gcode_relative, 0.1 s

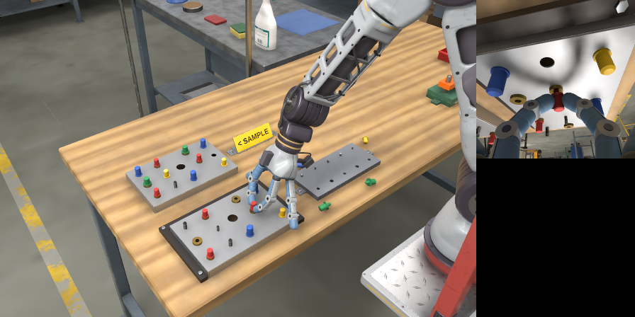R 641 290 41, 4 43 -90, -99 16 4, 126, tips 18 -100 131, 18 104 128, -18 14 148, -18 -9 146. Camera 72 761 757, 64 -46 -62, -59 -80 -2

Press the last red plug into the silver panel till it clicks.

G91 G1 X-0.7 Y0.0 Z-1.6 A-0.7 B-0.5 C-0.1 S126.1
M100 (ring) 0.0 1.9 -1.2
